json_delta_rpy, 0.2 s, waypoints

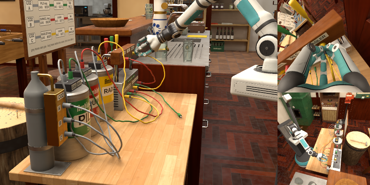R 812 -32 267, 79 34 -51, -46 -22 -86, 8, tips 0 -8 144, 11 -2 146, 9 11 145, -9 10 145, -11 -1 146. Base. Camera -279 1492 547, 56 -79 -27, -82 -58 0

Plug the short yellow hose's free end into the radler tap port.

{"arm": {"position": {"x": 7.3, "y": 3.3, "z": 2.2}, "rotation": {"roll": -0.5, "pitch": 1.1, "yaw": 0.0}, "grip": 0.08, "thumb": {"thumb_x": 0.0, "thumb_y": 17.7, "thumb_z": -12.3}, "index": {"index_x": -29.5, "index_y": 8.2, "index_z": -23.7}, "middle": {"middle_x": -18.4, "middle_y": -23.1, "middle_z": -21.3}, "ring": {"ring_x": 19.0, "ring_y": -24.2, "ring_z": -22.2}, "little": {"little_x": 29.2, "little_y": 7.3, "little_z": -23.8}}}
